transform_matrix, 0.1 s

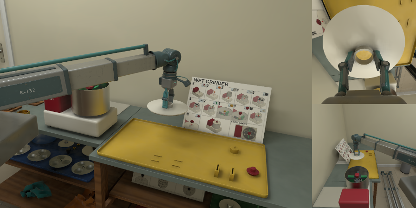R 641 522 196, 0 0 -100, -35 -94 0, 49. Base. Camera 722 -640 654, -11 92 -37, 99 14 5
matrix: 0.936 -0.351 0.004 0.641 -0.351 -0.936 0.000 0.522 0.004 -0.001 -1.000 0.196; gripper: 0.049
base: 0.000 0.000 0.000

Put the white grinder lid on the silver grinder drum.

matrix: 0.945 -0.327 0.003 0.578 -0.327 -0.945 -0.001 0.529 0.003 0.000 -1.000 0.238; gripper: 0.039
